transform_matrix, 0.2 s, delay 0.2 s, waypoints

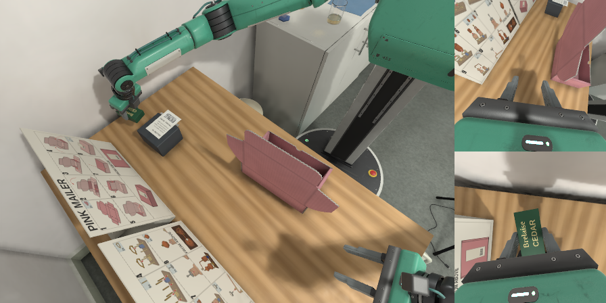R 594 -770 97, 5 -31 -95, -99 -13 -1, 50. L 667 54 215, 4 -71 -70, -100 -7 2, 50. Base. Camera 823 -104 770, -37 -33 -87, -58 81 -6
right matrix: 0.125 -0.991 0.050 0.594 -0.941 -0.134 -0.311 -0.770 0.315 -0.008 -0.949 0.097; gripper: 0.050
left matrix: 0.060 -0.998 0.036 0.667 -0.699 -0.068 -0.712 0.054 0.712 0.017 -0.702 0.215; gripper: 0.050
base: 0.000 0.000 0.000

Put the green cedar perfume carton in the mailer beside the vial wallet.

right matrix: 0.124 -0.991 0.045 0.579 -0.943 -0.132 -0.306 -0.756 0.310 -0.005 -0.951 0.125; gripper: 0.045
left matrix: 0.064 -0.997 0.032 0.667 -0.703 -0.068 -0.708 0.054 0.709 0.023 -0.705 0.215
